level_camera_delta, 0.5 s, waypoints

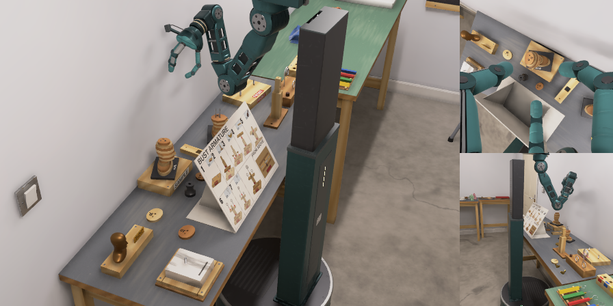R -186 1004 1907, -43 83 -35, 35 51 78, 67, tips 0 -43 153, 36 21 152, -36 21 152. Base. Camera 1409, 0 58 81, 100 0 0

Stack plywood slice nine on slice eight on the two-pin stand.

R442551321520464488499t500500500i501501500m500500500 B500500500
